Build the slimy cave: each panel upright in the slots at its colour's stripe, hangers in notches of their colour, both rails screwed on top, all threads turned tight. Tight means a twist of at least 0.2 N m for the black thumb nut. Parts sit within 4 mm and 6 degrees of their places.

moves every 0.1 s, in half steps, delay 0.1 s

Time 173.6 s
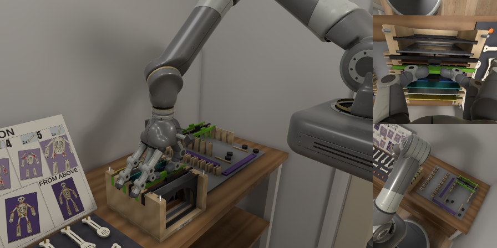C520 R488610436500600499434500425023t500475657i530626656m500521659r470626656e548469468

Rt500503499m500494498
Rt500501499m500498499
Rt500499500m500501500
Rt500498500m500502500
Rt500497500m500503500
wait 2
Rm500502500
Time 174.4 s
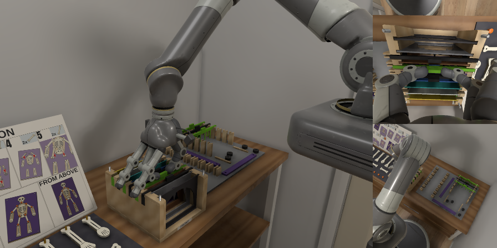C520 R488610436500600499434500425031t500471657i530626656m500525660r470626656e548469468

Ri500499501r500499501
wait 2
Rt500500501
hold
R500496500
R500474500
R501452503
R506444519
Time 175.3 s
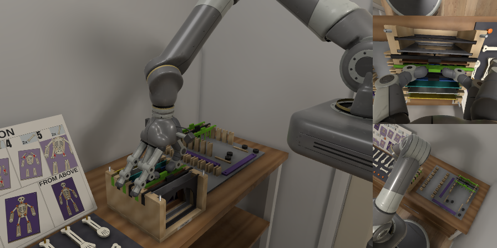C520 R488606436500600499434500425032t500471658i530625657m500526660r470625657e551465467

R514450545
R522470579
R529490603e556498540
R533500615e557506544
R534500617e554506539
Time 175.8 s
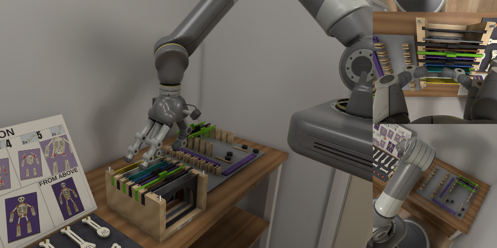C520 R494598458500600499434499425032t500471658i530625657m500526660r470625657e565462475

R535500615e551508536
R534500613e548510533
R533500615502498501500e545512530
R535500615e543514529
R535500615e540518531
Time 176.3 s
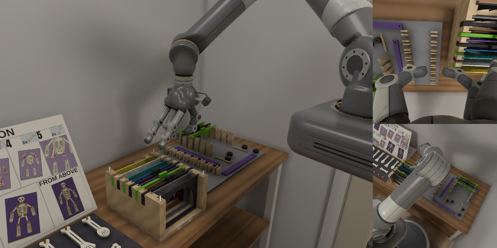C520 R504598490500600499435499424032t500471658i530625657m500526660r470625657e579465484

R533500615e535522529
R533500615e532524525
R533500615e529528527
R533498615e525530525
R535500615e521532526
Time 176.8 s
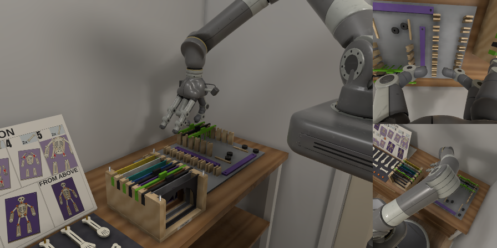C520 R512598519500600499435499424032t500471658i530625657m500526660r470625657e588472492

R535500615e515534524
R533500615e511540525
R532502612e506546525
R531510608503500499500e500550525
R525530582
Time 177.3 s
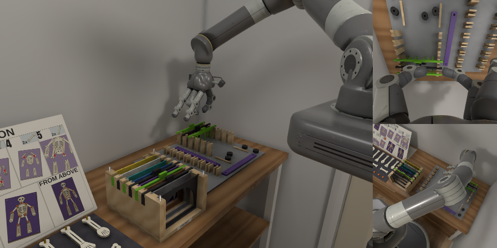C520 R521598550500600499435499424032t500471658i530625657m500526660r470625657e591484499

R516552554
R506562525
R501562509
R499552502502498501500
R499540497
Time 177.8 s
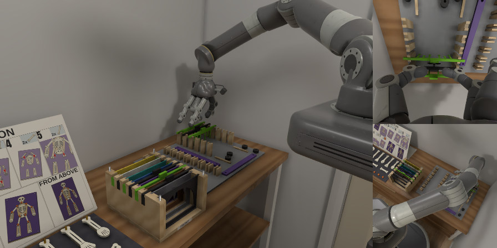C520 R524612561500600500435500424032t500471658i530625657m500526660r470625657e588496504

R499520497
hold
R500498500
R500500500
hold
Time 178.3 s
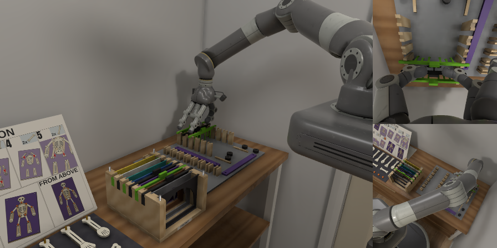C520 R524616561500600500436500423032t500471658i530625657m500526660r470625657e588498504

hold
hold
R500506500
R500514500
R500520500
R500522500
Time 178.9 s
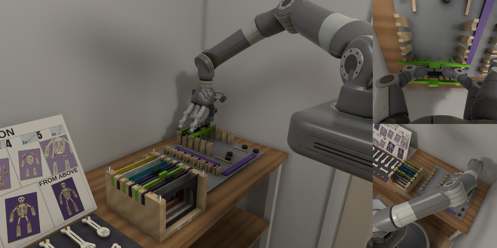C520 R524618561500600500436500423032t500471658i530625657m500526660r470625657e588499504

R502520501
R502516501
R502510501
R500504500
hold
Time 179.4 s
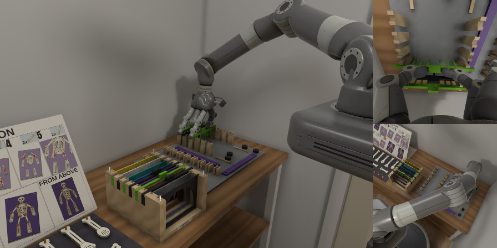C520 R524623561500600500436500423032t500471658i530625657m500526660r470625657e587502505

hold
R500500500t500505500m500496500
R500502500m500495500
Rt500505500
Rt500500499m500499500
Rt500501499i500498502m500496498r500498502
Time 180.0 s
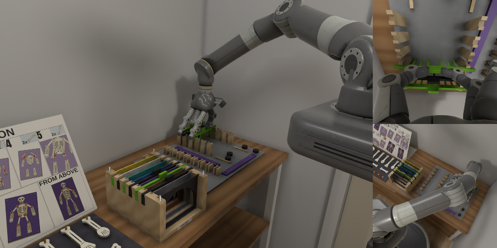C520 R524623561500600500436500423026t500474658i530625657m500523660r470625657e587502505

Rt500503497i500493506m500492496r500493506
Rt500505497i500502498m500490495r500502498
Rm500491496
hold
hold
hold
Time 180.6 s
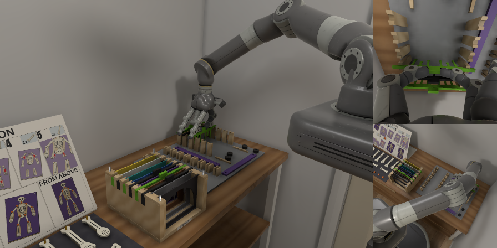C520 R524623561500600500436500423023t500475657i530626655m500521659r470626655e587502505

hold
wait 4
R500476500
R500450500
R500420500e514454490
R501404498e515446486
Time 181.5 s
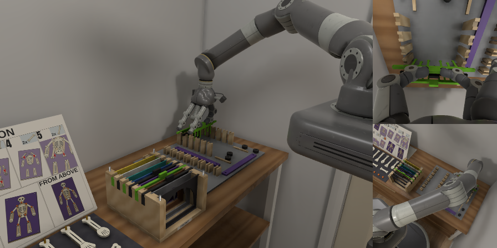C520 R524613561500600500436500423023t500475657i530626655m500521659r470626655e589495504

R497398491e511440480
R492402478498502499500e508438475
R479422451e505440474
R469448424
R461476404
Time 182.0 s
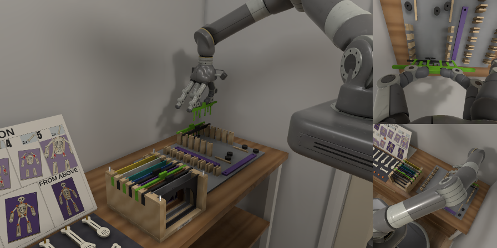C520 R520590551500600500435500424023t500475657i530626655m500521659r470626655e591478497

R457492395
R454500392
R456500392e480472477
R456500392500502500500e478476478
R458500393
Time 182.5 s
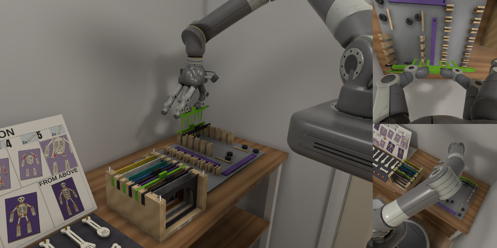C520 R507589518500600501434501425023t500475657i530626655m500521659r470626655e586469489

R455500390
R456500392
R456500392
R456500392
R456500392e461494478
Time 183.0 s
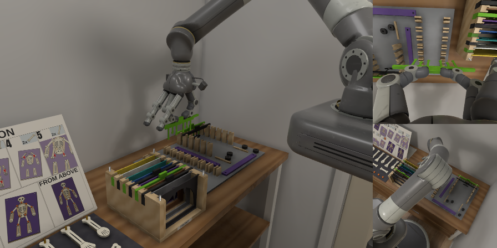C520 R496590491500600501434501425023t500475657i530626655m500521659r470626655e576463481

R456500392
R458500393498502499500
R457498390
R456498392
R457500395
